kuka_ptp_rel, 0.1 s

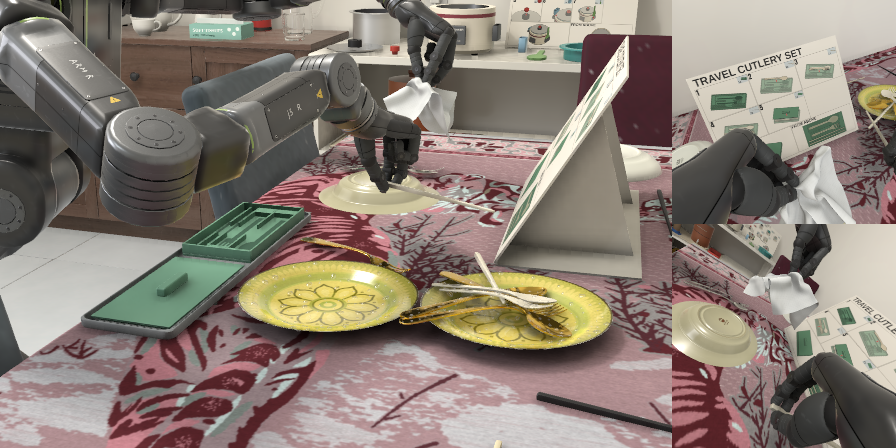R joints 62 41 -63 108 57 -50 14, 513 -54 842, 14 19 -97, 65 72 23, 1, tips 15 38 124, 23 54 125, 7 55 125, -10 42 56, -22 42 51. L joints 86 48 -71 91 88 -57 31, 580 153 954, -13 -41 -90, -95 30 0, 0, tips 14 -40 125, 24 -49 125, 3 -47 126, -10 -43 56, -22 -42 51. Torso joints 227. Base. Camera 479 -1302 1197, -3 95 -32, 100 3 -1

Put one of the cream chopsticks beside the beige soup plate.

R: PTP_REL {A1 0.27, A2 -2.98, A3 -0.98, A4 -0.39, A5 -1.75, A6 -2.48, A7 2.07}
R: GRIP(0.0)
